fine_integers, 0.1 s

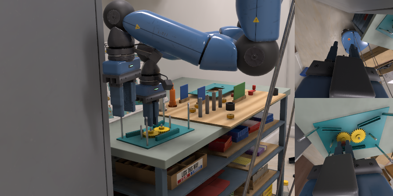R 458 18 53, 0 0 -100, -22 -98 0, 13. L 371 289 173, 0 0 -100, 0 -100 0, 39. Base. Camera -204 1115 451, 51 -83 -24, -86 -51 -4
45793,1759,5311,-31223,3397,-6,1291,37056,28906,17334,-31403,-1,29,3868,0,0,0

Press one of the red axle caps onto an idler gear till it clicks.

45778,1767,5305,-31225,3398,-1,0,37040,28913,17337,-31408,-1,34,3868,-16,-14,0
